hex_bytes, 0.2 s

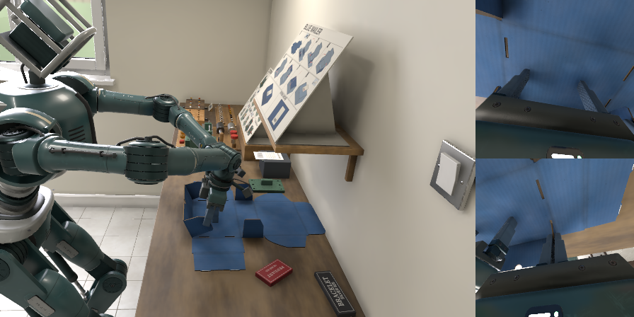R -50 623 963, -24 97 -1, 8 1 -100, 3. L -33 672 1103, 1 100 0, 9 0 -100, 94. Base. Camera 1487, 3 40 92, 100 -7 0

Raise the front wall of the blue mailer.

88280184D7F97787FBD65800800800800800800236800800800
